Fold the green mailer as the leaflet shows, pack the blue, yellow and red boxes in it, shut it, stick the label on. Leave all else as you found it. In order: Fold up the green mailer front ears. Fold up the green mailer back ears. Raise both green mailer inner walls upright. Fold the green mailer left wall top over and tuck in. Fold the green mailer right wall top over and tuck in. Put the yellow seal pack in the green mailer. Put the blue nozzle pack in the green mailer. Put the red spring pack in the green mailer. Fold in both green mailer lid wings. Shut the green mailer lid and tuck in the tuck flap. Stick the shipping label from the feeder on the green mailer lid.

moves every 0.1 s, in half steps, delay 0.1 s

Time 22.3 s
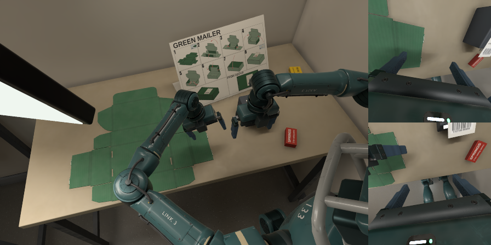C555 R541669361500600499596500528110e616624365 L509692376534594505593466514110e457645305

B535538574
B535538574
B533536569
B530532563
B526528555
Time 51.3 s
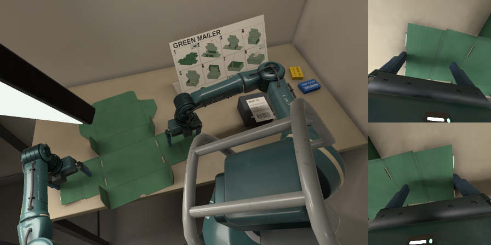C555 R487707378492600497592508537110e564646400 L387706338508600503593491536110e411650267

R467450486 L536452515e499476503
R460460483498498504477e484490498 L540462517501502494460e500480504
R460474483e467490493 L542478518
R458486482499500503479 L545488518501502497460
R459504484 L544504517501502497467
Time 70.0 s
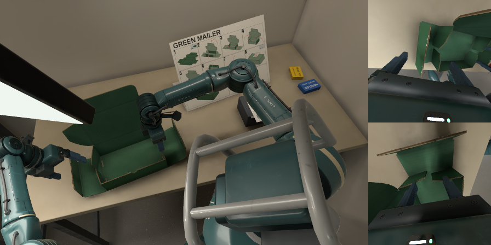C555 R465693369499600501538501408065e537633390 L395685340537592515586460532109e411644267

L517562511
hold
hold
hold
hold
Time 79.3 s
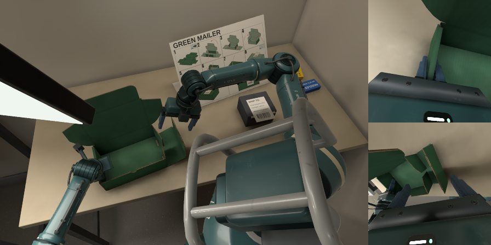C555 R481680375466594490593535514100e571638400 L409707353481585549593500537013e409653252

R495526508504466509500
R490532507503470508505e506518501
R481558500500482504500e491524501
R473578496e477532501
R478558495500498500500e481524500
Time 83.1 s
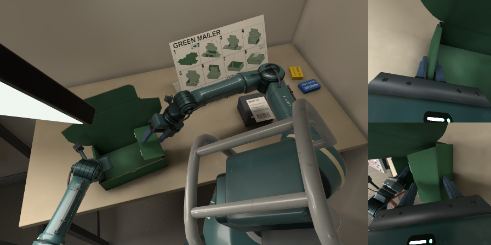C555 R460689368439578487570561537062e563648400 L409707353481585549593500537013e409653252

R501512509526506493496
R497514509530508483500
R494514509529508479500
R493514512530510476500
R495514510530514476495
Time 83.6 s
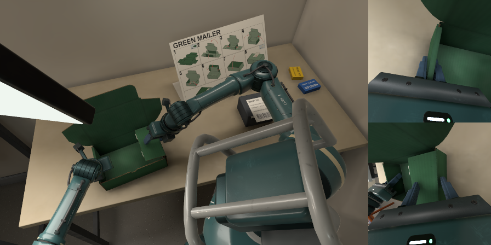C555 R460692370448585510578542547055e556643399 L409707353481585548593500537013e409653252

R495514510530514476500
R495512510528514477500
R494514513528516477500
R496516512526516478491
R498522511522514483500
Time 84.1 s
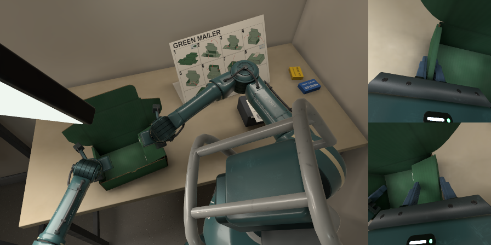C555 R459695372471587539590511542046e540637392 L409707353480585548593500537013e409653252

R501526509516510487485
R507532507509506492500
R509536506502502496490
R509544506499498498490
R510548505497500499491
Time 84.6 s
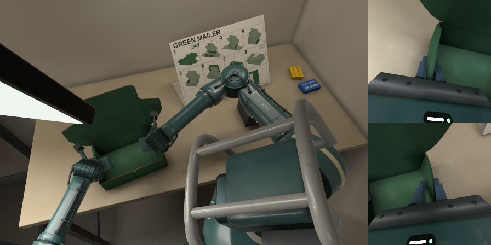C555 R461700374480584550593500537021e532637388 L409707353480585548593500537013e409653252

R507552503
R504546502498500497500
R502540503
R502536503499500498492
R505538504
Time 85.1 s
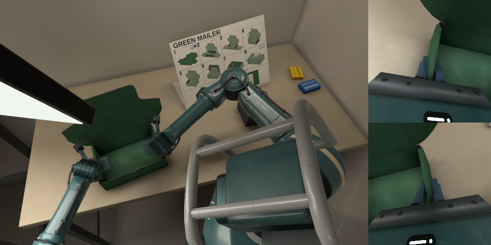C555 R462706374480584550593500537014e532640389 L409707353480585548593500537013e409653252

R502540503499498498500
R502542503
R502544503
R500546504500500500497
R500548504500498500505
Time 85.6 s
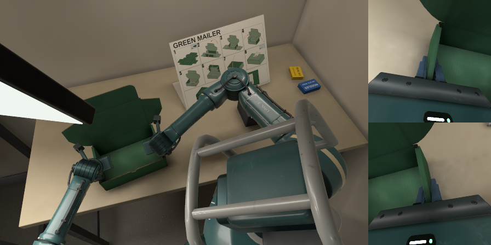C555 R462707374480585549593500537009e533641389 L409707353480585548593501537013e409653252

hold
R500548504502500499510
R500546504502500499505
hold
hold
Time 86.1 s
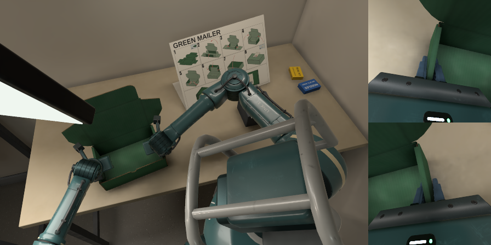C555 R462708374481586547593501537014e533642389 L409707353480585548593501537013e409653252

hold
hold
hold
R501516509510500501494 L491512504503502501494
R501500509 L487502506503506501500
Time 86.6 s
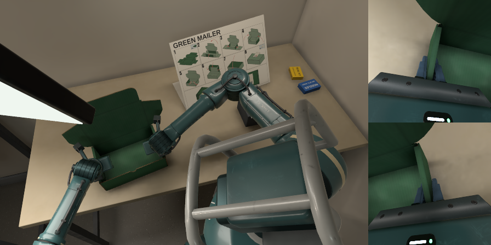C555 R462708374481587546593501537014e533642389 L409707353480585548593501537013e409653252

R500496507508500502500 L487500506503506501500
R499494506507500503497 L489500502
R500484504 L494490499
R501474502 L496480498
R503480501 L493482497
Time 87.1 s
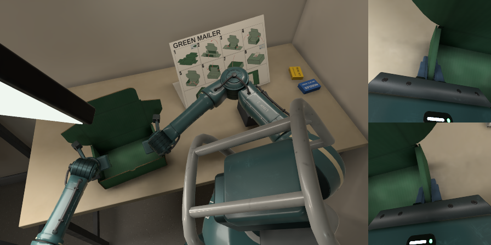C555 R462706375481585548593500537009e533640389 L408705354481585550594500534010e409653252

hold
L493502497499502498497
hold
L495502496
hold
R502500503
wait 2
B499500497
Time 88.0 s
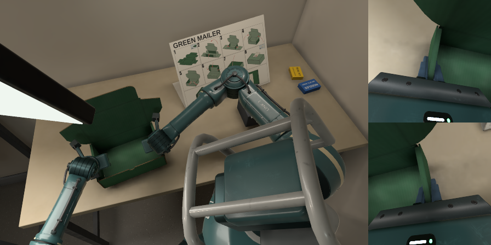C555 R462704375481585549593499537009e533639389 L408703354482584551594500535009e409652252

B498503487
B496506473
B494510459
B493512447
B492515438
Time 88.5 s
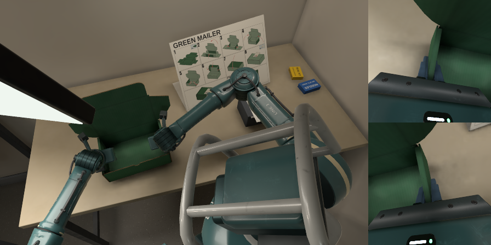C555 R470704378486585551596499528009e540639386 L414703363486584552597500526009e407652258

B491517431
B489518425
B489518423
B490518424
B491517428
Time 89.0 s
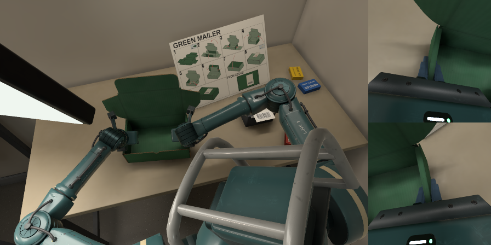C555 R495704383499585552600499502009e564639373 L437703382500584554600500500009e403652283

B491516434
L493500497498502501500 B492513443
B494511455
L493502500 B496507468
B498504482
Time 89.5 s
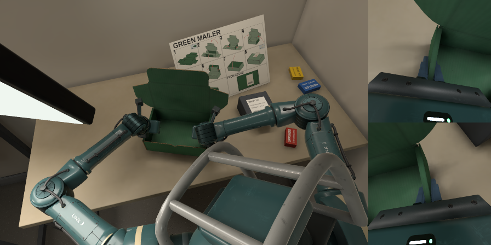C555 R515704382510585552598500481009e582639357 L458703394511584553598500479009e404652305

hold
hold
hold
hold
hold
R524498511500490500500 L524500489500490500500
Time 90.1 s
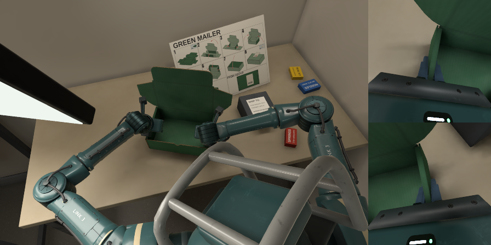C555 R517704382511585551598499479009e584639354 L460703395512584552597500477009e405652308

R550498522501480502500 L545500478498478501500
R563498528501476502500 L561498472498474501500
R560498530501476502500 L559498474497476499500
R556496531501476502500 L557500475497478499500
R558498531501476502500 L560500475497478499500
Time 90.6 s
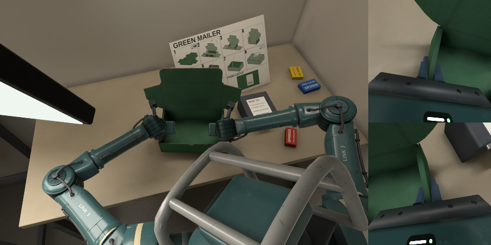C555 R528704387503585552600499496009e599638352 L470703390502584554600500495009e410653314

R555502529501476502500 L554506477497480499500
R545506526501480502500 L545512481499484498500e534504530
R527516516501488502500 L526520488
R510522505501496502509 L507524496498500501509
L497518499
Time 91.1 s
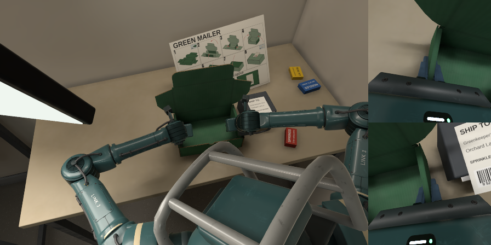C555 R541706393493585552599500515009e615639347 L483705385494584553599500513009e418654323

R500500500 L497502499
R502460499 L497462499
R502416499 L497418499
R502392499 L497394499e496448500
R506400498500500500509e505474490 L493400497499500498504e496448498
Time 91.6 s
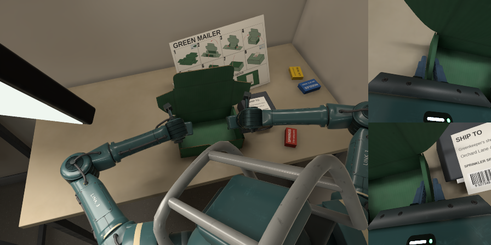C555 R541699393492585552599500515018e617635346 L482698385494585553599500512018e418652323

R525424498500502500500e524462478 L478422495496494493500
R548452500500502500517 L460450490491488489510
R568476501500504500500 L441476483487482484500
R584496500500506500520 L430494481484478479507
R590504499500506500500 L424504478483474478500
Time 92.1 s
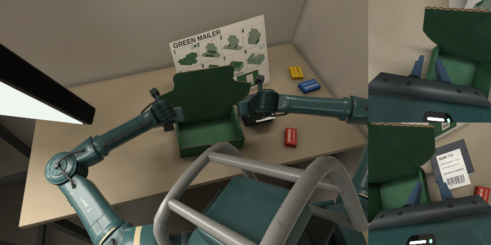C555 R550681393493585553599500513041e625628339 L475681383496588548598494519030e413643318

R590506499500506500520 L423506476483474478507
R589508502500506500500 L423506476485474477500
R590506506500506500513 L423506481485476477506
R583504522 L430504491483476478500
R575500542499504498500e523506473 L442502509483476478500e490498480
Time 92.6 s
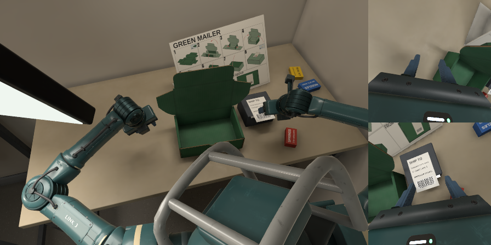C555 R574682393495585553600500508078e641634325 L454682377506594534588478543049e402647304

R565498567499506498500e504498495 L458500542483476478500
R557494584500506500500 L473496572484476479500
R555494596500506500500 L484496594482476480500
R553494592 L490494599484476479500
R547492584500504500500 L493494593487478480500
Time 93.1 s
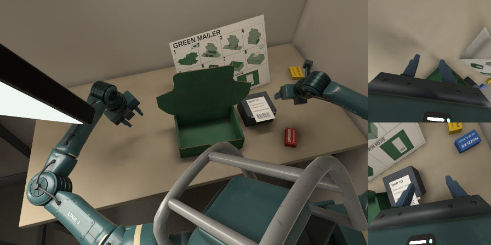C555 R592682411498585553600500504078e642635325 L444681390519596522570471565050e406647310

R542494575500504500500 L492494584489480483500
R533494562 L496494567491486487500
R519498533502502499500 L500498536496492493500
hold
L498498501
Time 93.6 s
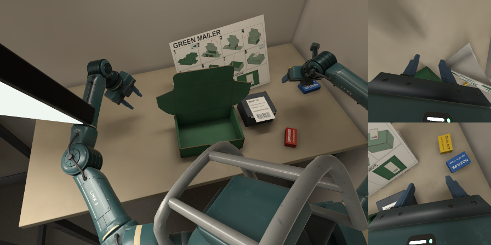C555 R602681428499585552600500501078e636635332 L443680409530594516555469577050e423644327

L498498501501500502500
hold
hold
hold
R497498499 L499498498
hold
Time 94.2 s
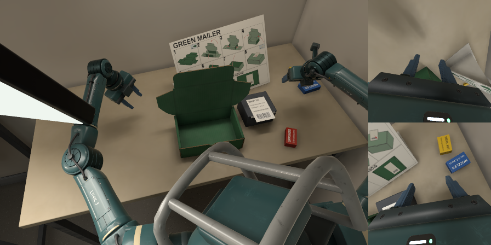C555 R601680428500585553600500501078e636635332 L443680409529594516555469577050e423644327

R500498500
L502500499
hold
hold
B504496504
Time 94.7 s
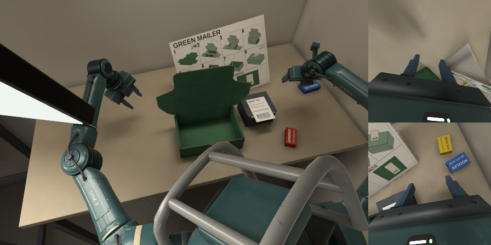C555 R601680428500585553600500501078e636635332 L443679409529594516555469577050e422644326

B512489512
B521480521
B527474526
B530472529
R500500500 B528474527
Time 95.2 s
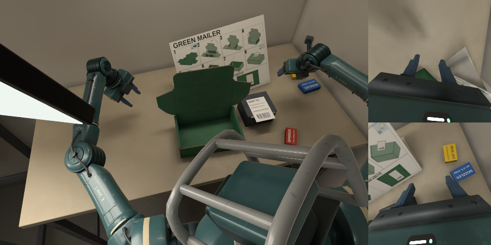C555 R598680440497585553600500506078e638635346 L441680412528594518551469580050e425644329

B522479522
B513487514
hold
hold
hold
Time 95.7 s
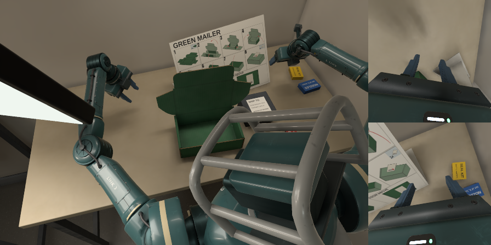C555 R594680456494585552599500513078e639635364 L439680417527594520546470584050e428644333

hold
hold
hold
R535518518500506500500
R572536534500510500500
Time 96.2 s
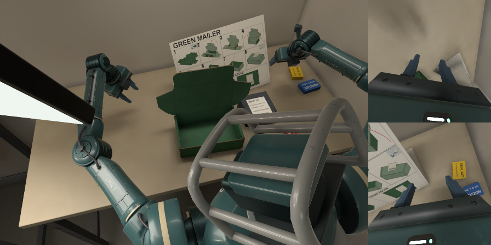C555 R594680455494585553599500512078e639635363 L439679417527594520546469583050e428644333

R591546541500512500500
R591544541500512500500
R589544542500514500500
R583540539501512502500
R551526524501508502500
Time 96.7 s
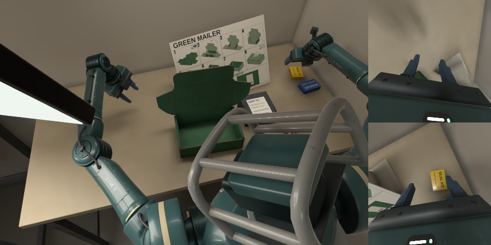C555 R618692466500585553600500501078e639640364 L439679417527594520546469583050e428644333

R520508509
hold
hold
R497528499
R497554499500500500496
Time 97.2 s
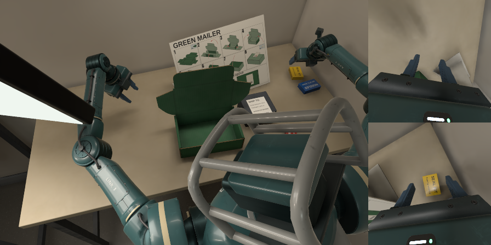C555 R622694468500585553600500498078e638642365 L439679417527594520546469583050e428644333

R499560498
R499544498500500500493
R499536498
R500534500
R501522502
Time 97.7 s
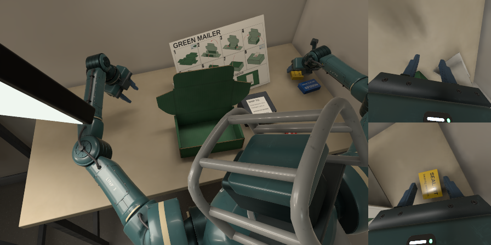C555 R622707467500585553600500499068e638647366 L439679417527594520546469583050e428644333

R500508500
hold
hold
R500500500500500500497
hold
R500500500500500500497
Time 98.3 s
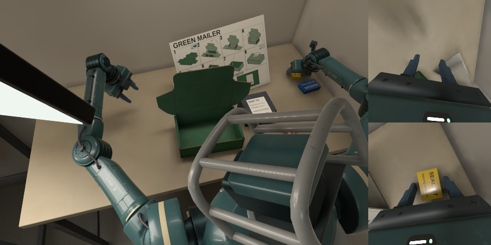C555 R622709468500585553600500499065e637648366 L439680417527594520546469583050e428644333

hold
R500500500500500500497
hold
R500500500500500500497
hold
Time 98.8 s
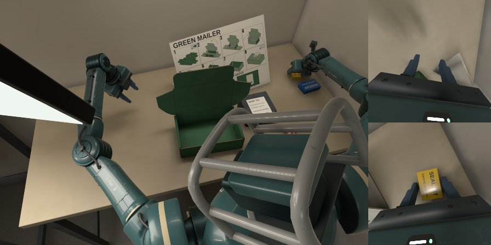C555 R622709468500585553600500499059e637648366 L439680417527594520546469583050e428644333

R500500500500500500497
hold
R500500500500500500497
hold
R500500500500500500497
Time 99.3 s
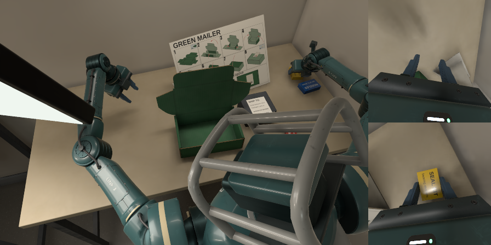C555 R622709468500585553600500499050e637648366 L439680417527594520546469583050e428644333

hold
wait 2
R500452500
R500406500e507460493
R500386496e507450493
R494398487
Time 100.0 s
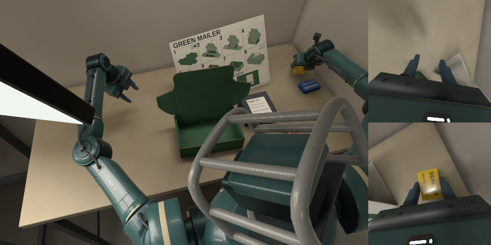C555 R622696468500585553600500498049e638644365 L439679417527594520546469583050e428644333

R483426466499498498500
R469452441
R458478420500498500500
R450494408500496500500
R447502401500496500500
